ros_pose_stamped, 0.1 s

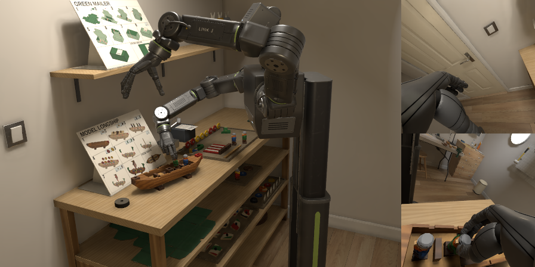R 428 -245 945, -19 1 -98, -11 99 3, 16, tips 13 24 105, 20 52 105, 5 54 105, -9 35 49, -18 35 44. L 474 314 1354, 0 0 -100, -100 0 0, 81, tips 13 10 103, 18 -89 104, 3 -90 105, -11 -90 102, -24 -88 86. Base. Camera 347 1400 1574, -2 -95 -30, -100 4 -4
right_pose: {position: {x: 0.4285, y: -0.2451, z: 0.9455}, orientation: {x: 0.054, y: -0.994, z: -0.011, w: 0.097}}
right_gripper: {position: 0.0161}
right_thumb: {thumb_x: 0.0127, thumb_y: 0.0243, thumb_z: 0.1046}
right_index: {index_x: 0.0198, index_y: 0.0519, index_z: 0.1054}
right_middle: {middle_x: 0.0055, middle_y: 0.0541, middle_z: 0.1050}
right_ring: {ring_x: -0.0087, ring_y: 0.0353, ring_z: 0.0493}
right_little: {little_x: -0.0181, little_y: 0.0348, little_z: 0.0443}
left_pose: {position: {x: 0.4739, y: 0.3135, z: 1.3540}, orientation: {x: 0.707, y: -0.707, z: -0.001, w: 0.001}}
left_gripper: {position: 0.0806}
left_thumb: {thumb_x: 0.0127, thumb_y: 0.0104, thumb_z: 0.1033}
left_index: {index_x: 0.0177, index_y: -0.0890, index_z: 0.1042}
left_middle: {middle_x: 0.0033, middle_y: -0.0895, middle_z: 0.1052}
left_ring: {ring_x: -0.0106, ring_y: -0.0901, ring_z: 0.1021}
left_little: {little_x: -0.0236, little_y: -0.0879, little_z: 0.0857}
base: {forward: 0.0000, left: 0.0000, turn_left: 0.000}

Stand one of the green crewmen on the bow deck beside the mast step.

right_pose: {position: {x: 0.4307, y: -0.2444, z: 0.9450}, orientation: {x: 0.054, y: -0.994, z: -0.011, w: 0.093}}
right_gripper: {position: 0.0005}
right_thumb: {thumb_x: 0.0140, thumb_y: 0.0304, thumb_z: 0.1034}
right_index: {index_x: 0.0190, index_y: 0.0476, index_z: 0.1043}
right_middle: {middle_x: 0.0055, middle_y: 0.0518, middle_z: 0.1043}
right_ring: {ring_x: -0.0088, ring_y: 0.0353, ring_z: 0.0495}
right_little: {little_x: -0.0179, little_y: 0.0346, little_z: 0.0440}
left_pose: {position: {x: 0.4745, y: 0.3137, z: 1.3538}, orientation: {x: 0.707, y: -0.707, z: 0.000, w: 0.001}}
